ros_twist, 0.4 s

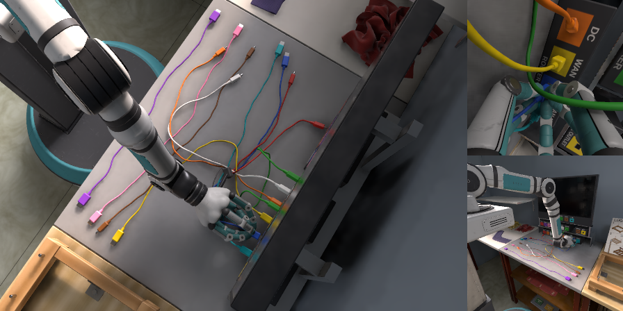R 738 -145 38, 93 -2 -36, 28 -59 76, 13, tips 0 -18 145, 12 -4 145, 7 10 145, -6 11 145, -20 -4 145. Base. Camera 748 -245 1274, -11 19 -98, 85 53 1

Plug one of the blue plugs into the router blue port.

twist: {linear: {x: -0.030, y: -0.002, z: 0.004}, angular: {x: 0.01, y: -0.06, z: 0.00}}
gripper: {position: 0.000}
thumb: {thumb_x: 0.000, thumb_y: 0.016, thumb_z: -0.007}
index: {index_x: -0.020, index_y: 0.005, index_z: -0.009}
middle: {middle_x: -0.009, middle_y: -0.014, middle_z: -0.011}
ring: {ring_x: 0.013, ring_y: -0.018, ring_z: -0.009}
little: {little_x: 0.020, little_y: 0.007, little_z: -0.010}
cmd_vel: {linear: {x: 0.000, y: 0.000}, angular: {z: 0.000}}
